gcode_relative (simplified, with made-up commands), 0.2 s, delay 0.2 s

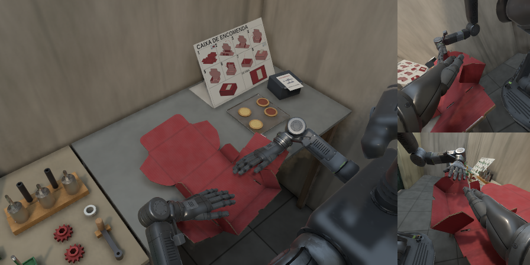R 364 -121 888, -30 46 -83, 42 85 32, 30, tips 56 104 74, 27 143 97, 4 153 102, -17 145 97, -40 123 85. L 347 137 895, -15 -33 -93, 12 93 -35, 30, tips 55 -104 74, 27 -143 96, 4 -153 102, -17 -145 97, -40 -123 85. Base. Camera -52 499 1838, 55 -44 -71, -62 -78 0

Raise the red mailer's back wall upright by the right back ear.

T1 G91 G1 X26.3 Y-1.6 Z14.5 A0.2 B7.2 C-1.9 S29.5
T2 G91 G1 X4.5 Y-9.9 Z-5.0 A6.7 B-0.7 C3.6 S29.3
